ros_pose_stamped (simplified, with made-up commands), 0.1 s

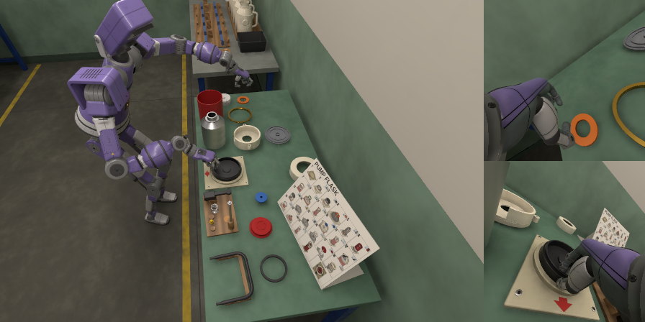R 491 -162 43, 25 0 -97, 97 0 25, 5, tips 16 35 124, 24 56 126, 7 56 126, -10 43 56. L 574 473 106, 0 0 -100, -97 -26 0, 23, tips 16 -20 106, 17 -74 107, 6 -43 74, -10 -41 66. Base. Camera 746 -1066 1122, -8 66 -75, 99 12 0
right_pose: {position: {x: 0.4905, y: -0.1620, z: 0.0429}, orientation: {x: 0.703, y: 0.700, z: 0.089, w: 0.088}}
right_gripper: {position: 0.0054}
right_thumb: {thumb_x: 0.0156, thumb_y: 0.0354, thumb_z: 0.1239}
right_index: {index_x: 0.0243, index_y: 0.0559, index_z: 0.1259}
right_middle: {middle_x: 0.0070, middle_y: 0.0558, middle_z: 0.1260}
right_ring: {ring_x: -0.0098, ring_y: 0.0429, ring_z: 0.0559}
left_pose: {position: {x: 0.5738, y: 0.4733, z: 0.1060}, orientation: {x: 0.793, y: -0.609, z: 0.001, w: 0.000}}
left_gripper: {position: 0.0233}
left_thumb: {thumb_x: 0.0163, thumb_y: -0.0203, thumb_z: 0.1064}
left_index: {index_x: 0.0167, index_y: -0.0739, index_z: 0.1074}
left_middle: {middle_x: 0.0061, middle_y: -0.0434, middle_z: 0.0740}
left_ring: {ring_x: -0.0100, ring_y: -0.0407, ring_z: 0.0658}
base: {forward: 0.0000, left: 0.0000, turn_left: 0.000}

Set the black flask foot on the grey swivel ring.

right_pose: {position: {x: 0.4905, y: -0.1621, z: 0.0431}, orientation: {x: 0.703, y: 0.700, z: 0.089, w: 0.088}}
right_gripper: {position: 0.0082}
right_thumb: {thumb_x: 0.0156, thumb_y: 0.0344, thumb_z: 0.1239}
right_index: {index_x: 0.0242, index_y: 0.0574, index_z: 0.1257}
right_middle: {middle_x: 0.0070, middle_y: 0.0588, middle_z: 0.1260}
right_ring: {ring_x: -0.0098, ring_y: 0.0430, ring_z: 0.0558}
left_pose: {position: {x: 0.5739, y: 0.4735, z: 0.1060}, orientation: {x: 0.793, y: -0.609, z: 0.001, w: 0.000}}
left_gripper: {position: 0.0238}
left_thumb: {thumb_x: 0.0162, thumb_y: -0.0202, thumb_z: 0.1064}
left_middle: {middle_x: 0.0061, middle_y: -0.0437, middle_z: 0.0739}
left_ring: {ring_x: -0.0100, ring_y: -0.0409, ring_z: 0.0652}
base: {forward: 0.0001, left: 0.0000, turn_left: 0.000}
